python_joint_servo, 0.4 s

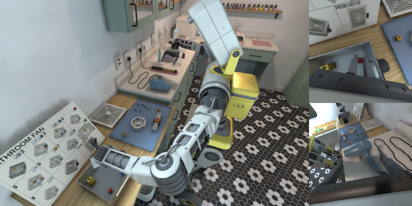R joints 72 72 -70 50 -42 100 -99, 442 -464 241, 14 81 -57, 98 -17 0, 110. L joints 87 78 -111 87 -71 39 -36, 481 429 83, 42 -28 -86, -55 -84 0, 16. Torso joints 462. Base. Camera 101 685 773, 29 -71 -64, -93 -38 0
right.servo_j([1.256, 1.261, -1.215, 0.871, -0.735, 1.748, -1.720])
right.gripper.move(0.110)
left.servo_j([1.511, 1.355, -1.942, 1.518, -1.231, 0.677, -0.630])
left.gripper.move(0.016)
torso.move(0.462)
base.move(0.000, 0.000, 0.000)

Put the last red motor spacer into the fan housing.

left.servo_j([1.495, 1.346, -1.944, 1.509, -1.226, 0.659, -0.639])
left.gripper.move(0.000)
